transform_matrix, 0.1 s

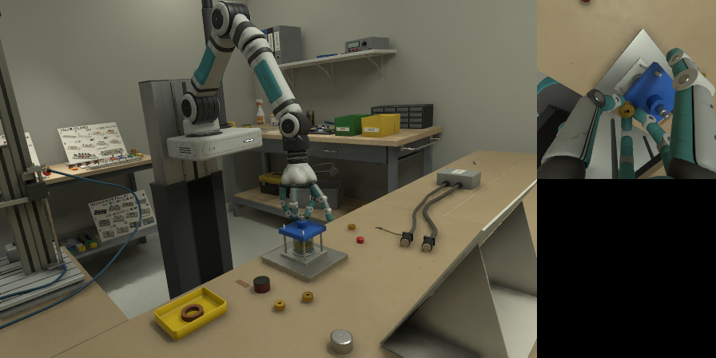R 578 -77 115, 11 -13 -98, -29 -95 9, 21, tips 0 -18 146, 88 -29 145, 9 16 147, -11 15 146, -98 -32 141. Camera 1166 -801 465, -68 70 -25, 73 68 -8
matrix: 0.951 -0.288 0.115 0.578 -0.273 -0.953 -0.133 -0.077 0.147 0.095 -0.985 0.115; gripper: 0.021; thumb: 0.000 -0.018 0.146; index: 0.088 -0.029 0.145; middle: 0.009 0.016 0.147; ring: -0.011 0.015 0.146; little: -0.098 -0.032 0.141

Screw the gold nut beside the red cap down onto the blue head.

matrix: 0.917 -0.382 0.112 0.578 -0.368 -0.921 -0.131 -0.078 0.154 0.079 -0.985 0.115; gripper: 0.022; thumb: 0.000 -0.018 0.145; index: 0.089 -0.029 0.145; middle: 0.008 0.017 0.147; ring: -0.012 0.016 0.147; little: -0.099 -0.032 0.141
